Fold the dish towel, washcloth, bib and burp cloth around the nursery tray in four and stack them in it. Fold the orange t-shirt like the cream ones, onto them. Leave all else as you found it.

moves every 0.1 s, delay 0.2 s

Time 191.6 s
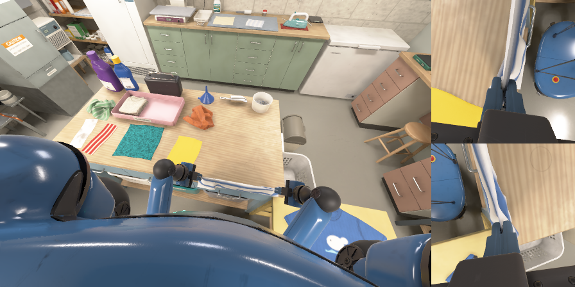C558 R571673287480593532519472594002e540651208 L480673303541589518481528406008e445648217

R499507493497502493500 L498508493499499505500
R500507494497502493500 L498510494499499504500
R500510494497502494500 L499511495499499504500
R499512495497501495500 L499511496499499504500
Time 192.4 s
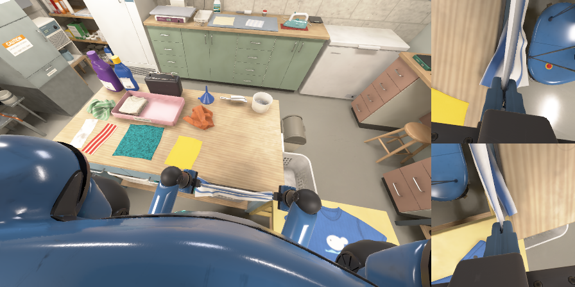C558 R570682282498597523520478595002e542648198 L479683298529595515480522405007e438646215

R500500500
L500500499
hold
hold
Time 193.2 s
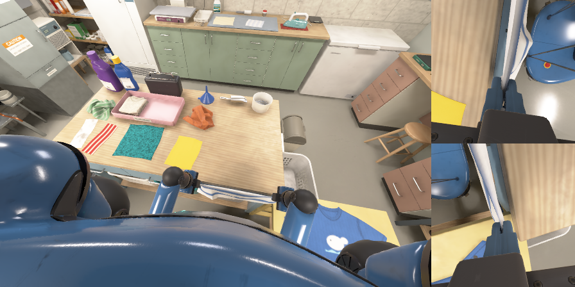C558 R570683282498597523520478595002e542648198 L479683298529595515480521404007e438646215

hold
hold
hold
hold
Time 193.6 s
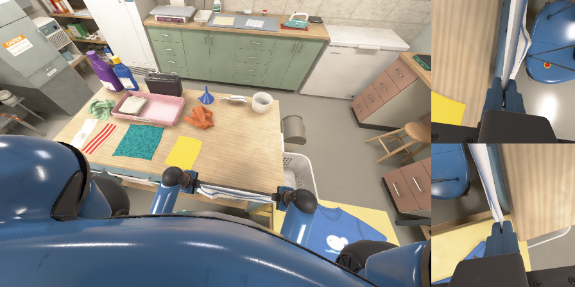C558 R570683282498597523520478595002e542648198 L479683298529595515480521404007e438646215

hold
hold
hold
hold
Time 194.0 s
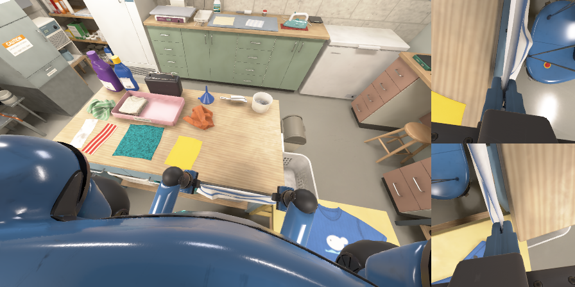C558 R570683282498597523520478595002e542648198 L479683298529595515480521404007e438646215

hold
hold
hold
hold
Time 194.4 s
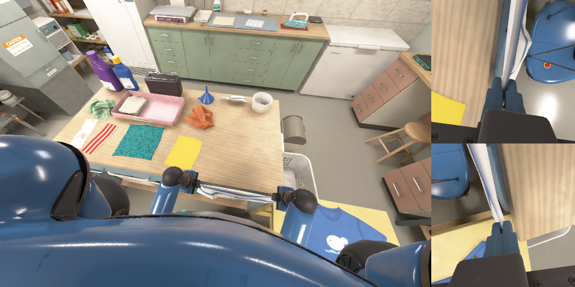C558 R570683282498597523520478595002e542648198 L479683298529595515480521404007e438646215

hold
hold
hold
hold
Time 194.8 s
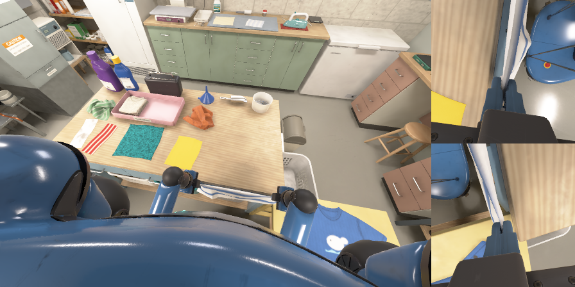C558 R570683282498597523520478595002e542648198 L479683298529595515480521404007e438646215

hold
hold
hold
hold
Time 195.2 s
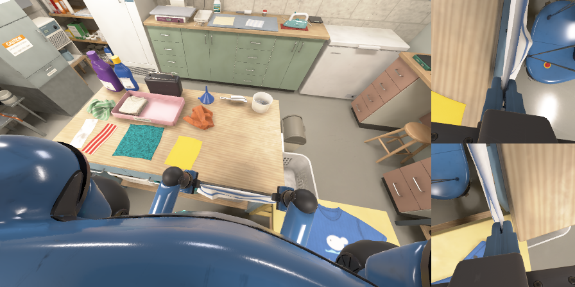C558 R570683282498597523520478595002e542648198 L479683298529595515480521404007e438646215

hold
hold
hold
hold
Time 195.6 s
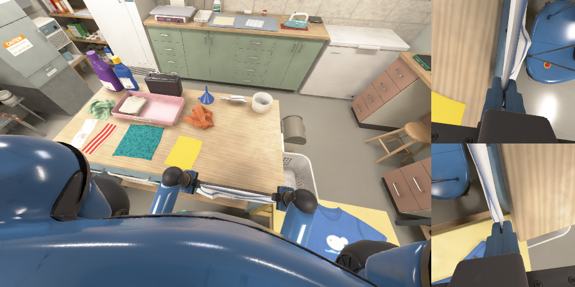C558 R570683282498597523520478595002e542648198 L479683298529595515480521404007e438646215

hold
hold
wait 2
R502499506499500500500 L501499506500499501500
R503498512 L502498513
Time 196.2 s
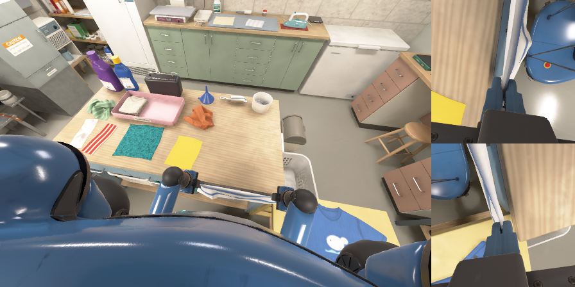C558 R570683282498597523520478595002e542648198 L479683298529595515480521404007e438646215

R503498516 L503498517500500501500
R504499518499500499500 L504498519500500501500
R504499520 L504499520500499501500
R504499521 L504499521500499502500
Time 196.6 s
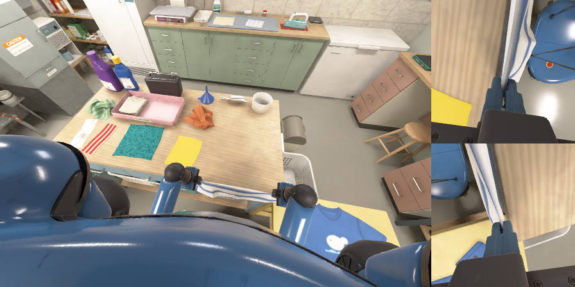C558 R571682288499598522520479596002e546651205 L480682304527595515480521404007e440650223

R504499521 L505499522
R505499522499500500500 L505499523500500502500
R505500524 L505499524
R506500526499500500500 L506500526500499502500
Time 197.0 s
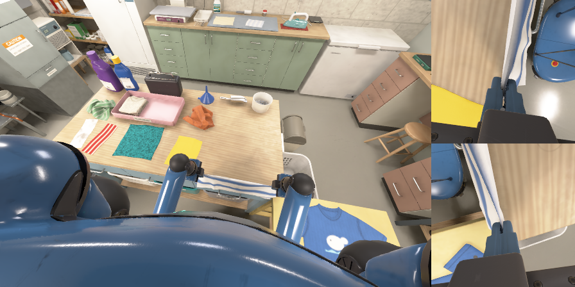C558 R573682297499598521519479596002e551654216 L482682313525596515480520404007e444653234

R506502526497500500500 L506502526499499503500
R505504526496500501500 L505503527497499504500
R505506526496500501500 L505505527497499505500
R506508526496501501500 L506508526497500506500
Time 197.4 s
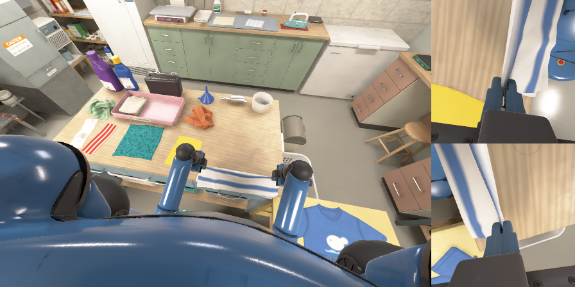C558 R576683309499598518519483597002e555655229 L485683325521597514480518404007e448655248

R505508524496501501500 L505509524496500505500
R505508522496500501500 L504508523496499505500
R504509520494500501500 L504509520494499504500
R503510518491500502500 L504510518492500504500
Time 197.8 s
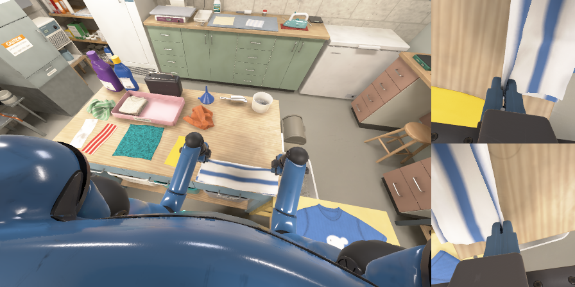C558 R578687321497599510520491597002e559654242 L487687337512599507480510402007e454655262

R503510516490500502500 L503510517491500504500
R504509515491500502500 L503509515491500503500
R503510513492500502500 L503509513492500503500
R502510511492500501500 L502510511493500503500
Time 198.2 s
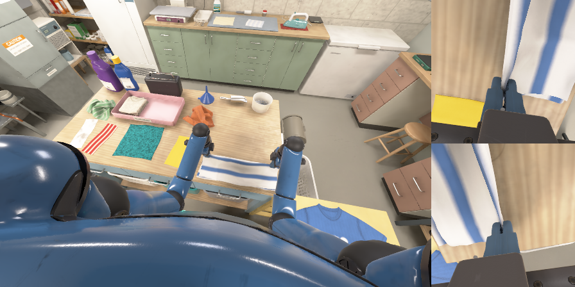C558 R580691328495600497521504598002e563651256 L488691344507600495480497402007e458652276

R502509509493500501500 L502509509493500503500
R502508508493500501500 L501508509494500502500
R502508507494500501500 L501508508495500502500
R501507506495500501500 L501507506495500502500
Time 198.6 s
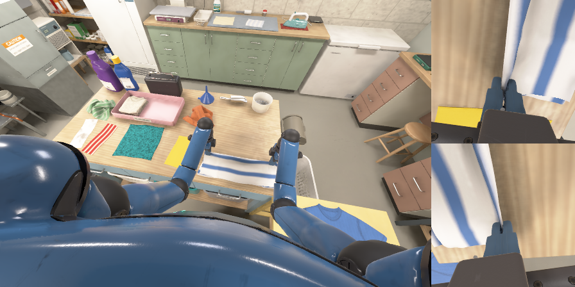C558 R581696333492599485520516597002e565647266 L489695349502599484480484403007e462648285

R501503503 L501504503
R500500501
hold
hold
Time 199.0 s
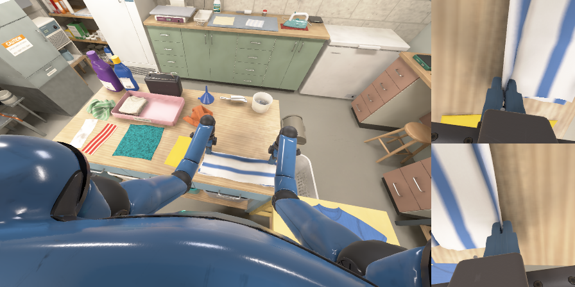C558 R581698335491597479520522595002e566645269 L490698351500598478481478404007e463646289

hold
hold
L500500501
L500500501
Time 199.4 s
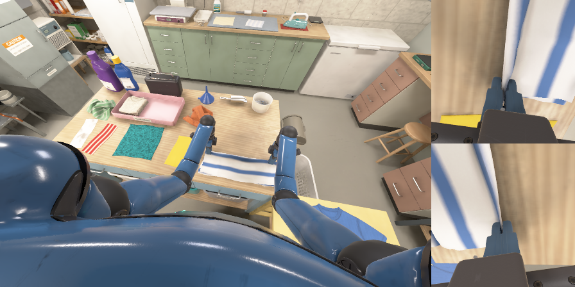C558 R581698335491597479520522595002e566645270 L490698351500598478481479404007e463647289

hold
hold
R500500499500500500516 L500500500500500500510
L500500500
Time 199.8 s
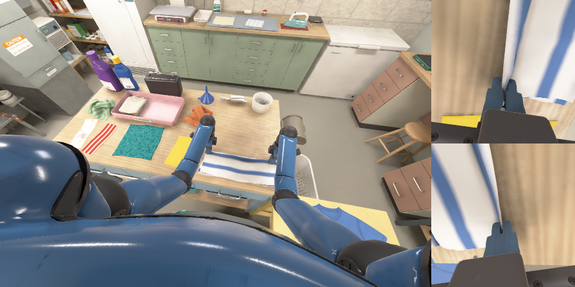C558 R581698335491597479520522595002e566645270 L490698351500598478481479404007e463646289

hold
hold
hold
R500499500
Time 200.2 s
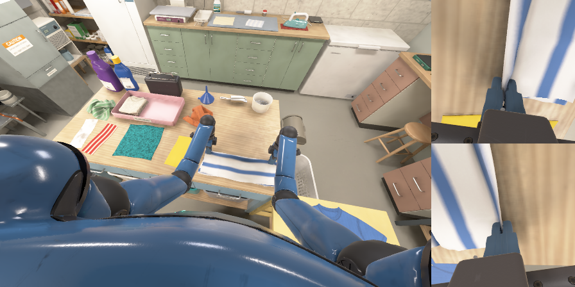C558 R581698335491597479520522595002e566645269 L490698352500598478481479404017e463646289

hold
hold
R500500500501500500505 L500500500501500500506
R501501502505500498500 L500500502505500500500
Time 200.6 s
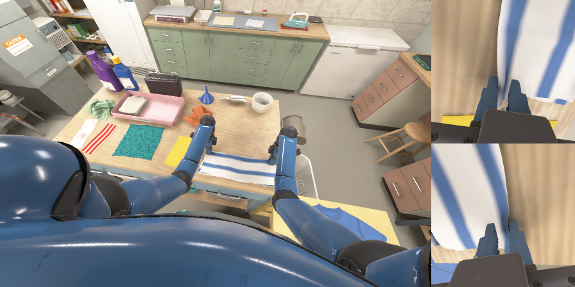C558 R581698335491597479520522595018e566645270 L490698352500598478481479404017e463646289

R501502504510500496507 L501501504510500499507
R500502504513500495500 L501502504514500499500
R501502505515500495505 L501502504516500499505
R501501505514499495500 L501501505515501499500
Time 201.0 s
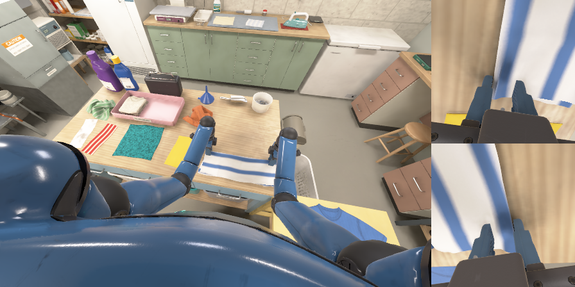C558 R581699336495599490521511597030e564648263 L490699353501599489481489403030e461649283

R501501505512499495500 L501501505513501500500
R501501506507500497500 L502501506508500500500
R502500508503500499500 L502501508
R502500511502500500500 L502500511502500499500
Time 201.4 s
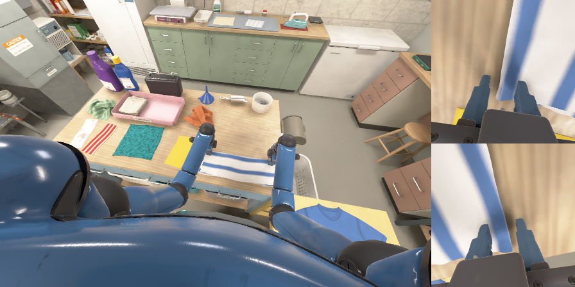C558 R582699339502600510520490597035e562651257 L491699356501599510480510403035e460651277

R502500512502500500500 L502500511502500499500
R503499512503500499500 L502499512503500499500
R503499512503500499500 L503498513503500500500
R502498512503500500500 L503499512503500500500
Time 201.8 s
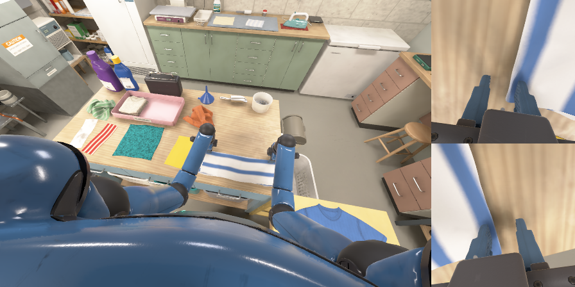C558 R583699343503599512520487597035e562650259 L491699359503599513480513403035e460651278

R502499513503500500500 L503499512503500499500
R503500512 L502499513502500499500
R503499511502500499500 L502499512502500500500
R502498510 L502499510502500500500
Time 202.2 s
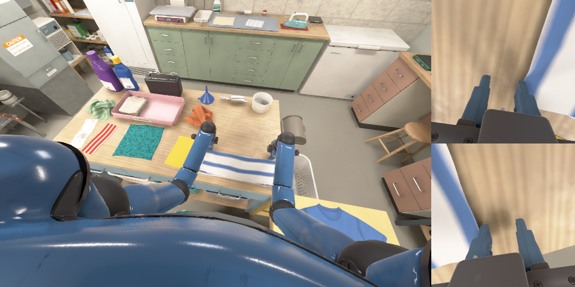C558 R584699349503599517520483597035e563649262 L493699366503598517480517404035e462649282

R501498508502500500500 L502498508
R501494505 L501493505501500500500
R501488502 L500489502
R500484501 L500485501
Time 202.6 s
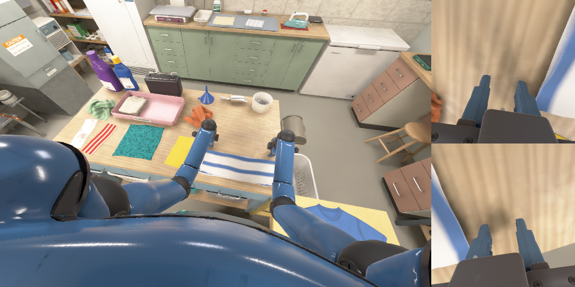C558 R585699353504598519520481596035e564648264 L494698370503598519480519404035e463648284

R500483502 L500482501
R500484502 L500484502
R500487501 L500487502
R500492501 L500492501
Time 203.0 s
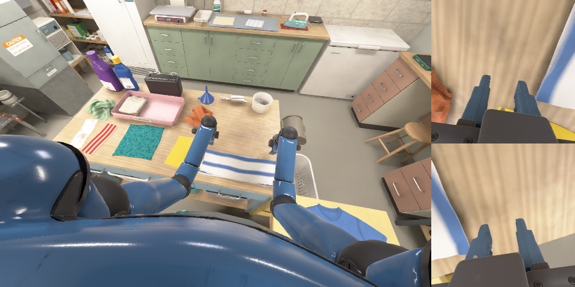C558 R585692354504598520520480596035e564647266 L494691370503598520480520404035e463648286

hold
hold
hold
R501499496 L502497497500497498500
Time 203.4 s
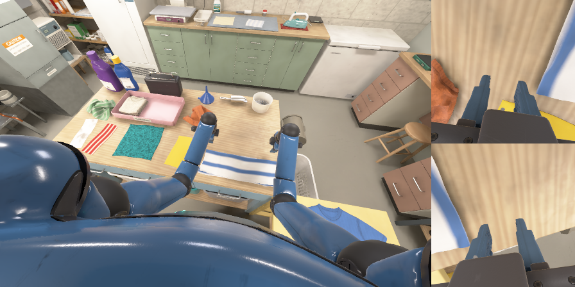C558 R585689354504598519520480596035e564647267 L494689371503598520480520404035e463648286

R503498493 L504494494499493497503
R503497492501500500500 L505492492498491497500
R503497491501500499503 L506492491498490497504
R504497490501500499500 L507492490497489497500
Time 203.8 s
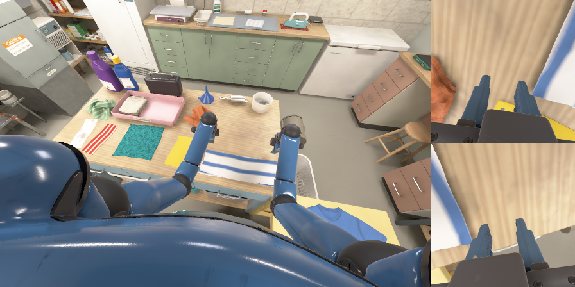C558 R586688352504598520520480596035e564648264 L495687369505598519490519402037e463648286

R504497489501500500500 L508492489497488496500
R504496488501500500500 L509492489497488496500
R504496488502500500500 L509493488497487496505
R504496487 L510494487497486495500
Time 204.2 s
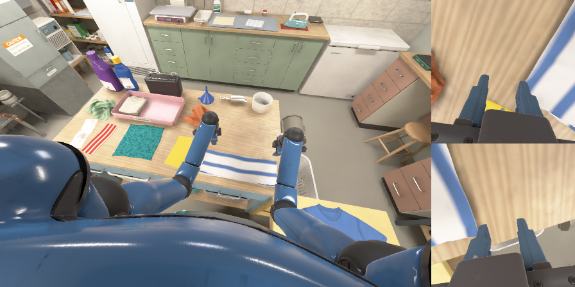C558 R588686346505597522519478595038e564650260 L499683364508599515511514402044e464648284

R505496487501500499500 L511495486497486495500
R505496486501500499500 L512495485496485495500
R505495486502500500504 L513495485496484495505
R505495486 L513497485497484495500
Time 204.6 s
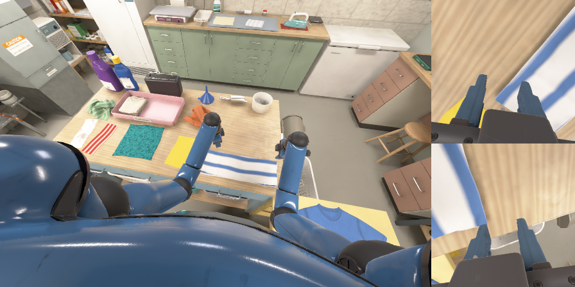C558 R590685341505597524519476595038e563651255 L504681358512598513531509405044e464649282

R505495485501500500505 L514498485497485495500
R505496485501500499500 L514499485498484495500
R505496485502500499500 L514500485501484495503
R505495485 L514502485503484496500
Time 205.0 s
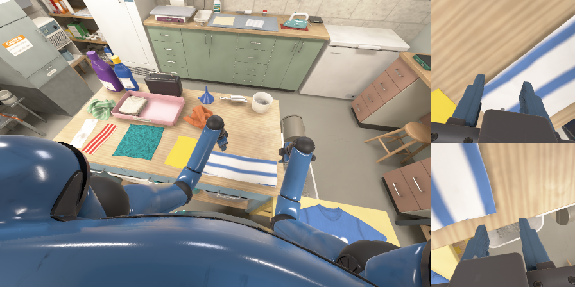C558 R592683335506596526519473594043e562653249 L510680351516598512554502416049e464650278

R505495485501500500500 L515503485504484497500
R506495486501500500500 L516504485504484497500
R506495486502500500503 L516506486504484497500
R505496486 L516508486504485497500
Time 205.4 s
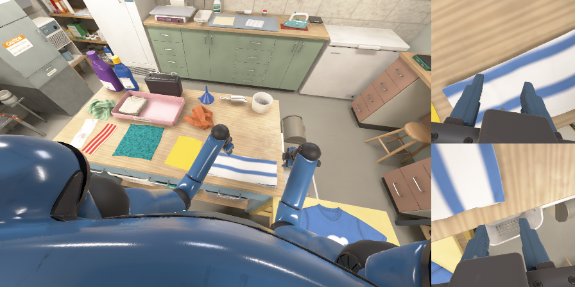C558 R595681328506596528519471594043e561654244 L517681345517596522574503432052e463652271

R504496487501500499504 L516508486504485497503
R504496487501500499500 L515509486504486497500
R504496487501500500505 L514510486504487497504
R504496488501500500500 L514510487504487497500
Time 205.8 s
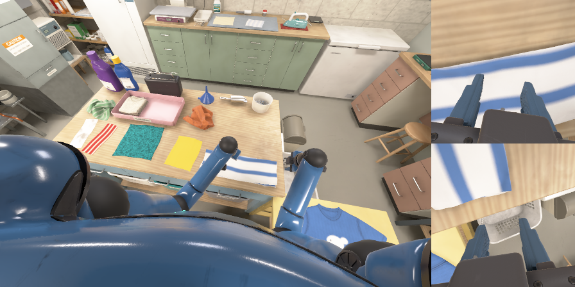C558 R597679322507595531519468593048e560655239 L524686338514593533589503454056e462653265

R504497489 L514510488503488497500
R504497491501500500500 L513510488503489498500
R503497491 L512509489503490498500
R503497492501500499500 L511509491502491498500
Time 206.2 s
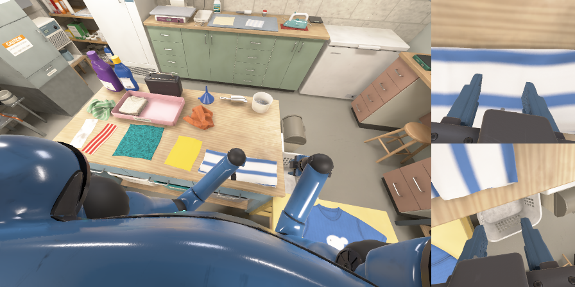C558 R598677317506594532519467593048e558655235 L530689333511591539595502469056e462654262

R503498493 L508508492502492498500
L505504495
L502501498500499500500
L500500500
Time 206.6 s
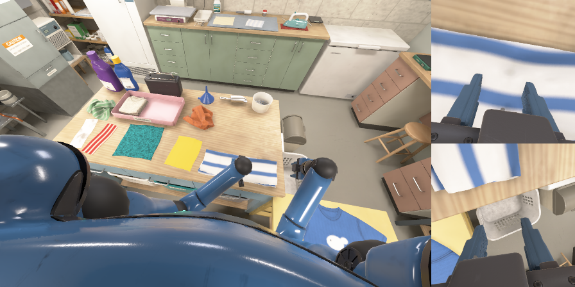C558 R600677315507594533519466592048e557655233 L534693330509590543598500480056e463654261

hold
hold
L500502500
L500506500
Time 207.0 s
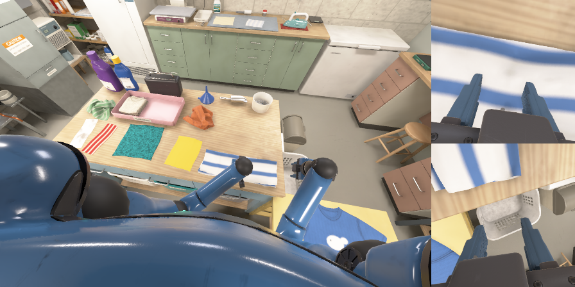C558 R600677314507594533519466592048e557655233 L534693330508590543598501480056e463654261

L500508501
L500509501
L501509501
L500510501
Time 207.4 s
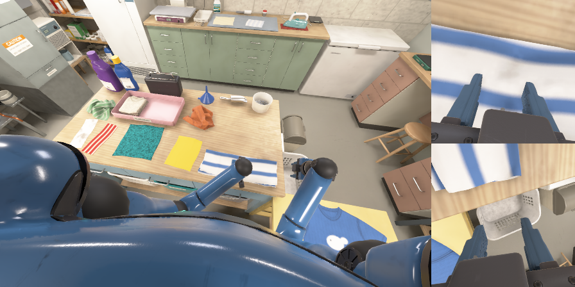C558 R600677315507594533519466592048e557655233 L534696330508590543598500480056e463654261

L500508501
L500507500
hold
hold
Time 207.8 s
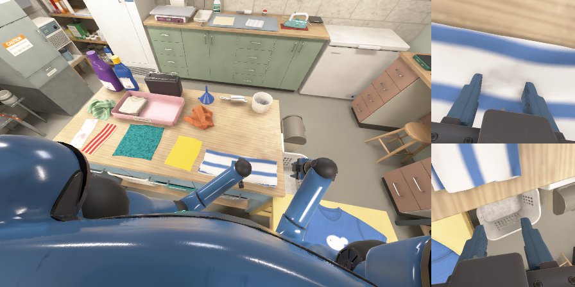C558 R600677315507594533519466592048e558655234 L534700331508590543598500480056e463654261

R500500500
hold
hold
L500502500500500500493
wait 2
L500502500500500501504
hold
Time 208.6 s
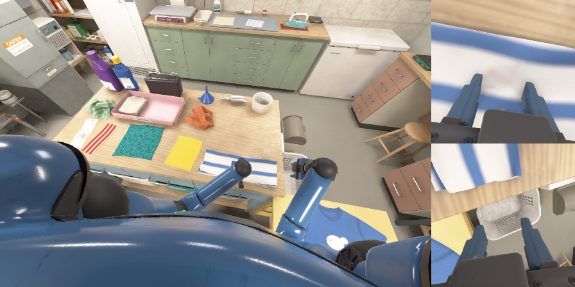C558 R600677315507594533519466592048e558655233 L534700331509590543598500480049e463654261

L499502500499500500500
L499502500499500500492
hold
hold
